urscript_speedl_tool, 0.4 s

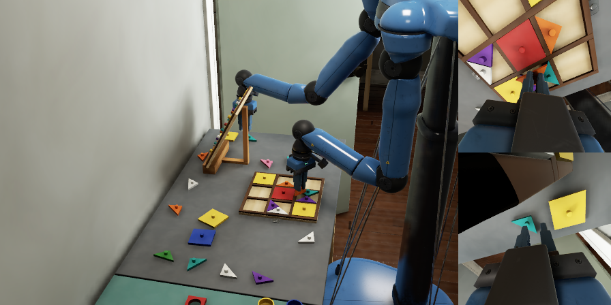R 27 1001 2040, -1 100 -3, -92 1 40, 25. L 206 1001 1551, -3 100 4, 80 0 59, 10. Base. Camera 1858, -2 48 88, 100 4 0

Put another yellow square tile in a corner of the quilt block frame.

speedl(in_tool([0.003, 0.160, 0.021, 0.01, -0.07, -0.20]), a=5) # right
rq_move(187) # right
speedl(in_tool([0.000, 0.013, 0.028, 0.09, 0.00, 0.04]), a=5) # left
rq_move(254) # left
set_base([0.000, 0.000, 0.000])
